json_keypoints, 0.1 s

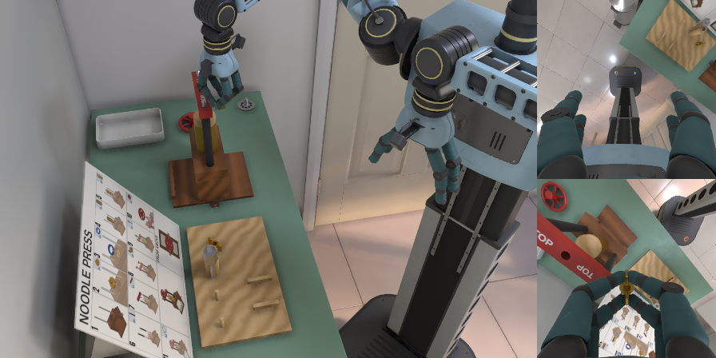R 280 -518 348, 1 0 -100, -20 98 -1, 0, tips 18 -6 129, 19 8 129, -19 7 129, -19 -7 129. L 285 -13 472, 0 0 -100, 0 -100 0, 112, tips 19 66 131, 19 -66 131, -19 -66 131, -19 66 131. Base. Camera 906 263 1083, -50 -50 -71, -71 70 1
{"right": {"points": [278.9, -517.4, 468.2, 282.0, -527.7, 348.3, 277.9, -508.1, 348.2], "thumb": [18.4, -6.5, 128.9], "index": [18.6, 7.6, 129.2], "middle": [-18.6, 7.4, 129.1], "ring": [-18.6, -6.7, 129.1]}, "left": {"points": [285.4, -13.3, 592.0, 285.1, -79.0, 471.9, 285.0, 52.7, 472.1], "thumb": [18.6, 66.1, 131.0], "index": [18.6, -66.1, 131.0], "middle": [-18.6, -66.1, 131.0], "ring": [-18.6, 66.2, 131.0]}, "base": [0.0, 0.0, 0.000]}

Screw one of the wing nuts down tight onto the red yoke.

{"right": {"points": [263.3, -576.9, 489.3, 266.8, -587.4, 369.4, 260.4, -568.5, 369.3], "thumb": [18.4, 20.1, 110.2], "index": [18.6, -31.7, 94.6], "middle": [-18.6, -31.6, 94.4], "ring": [-18.6, 32.9, 94.4]}, "left": {"points": [285.3, -13.8, 592.0, 285.2, -79.5, 471.9, 285.1, 52.2, 472.1]}, "base": [0.0, -0.1, 0.000]}
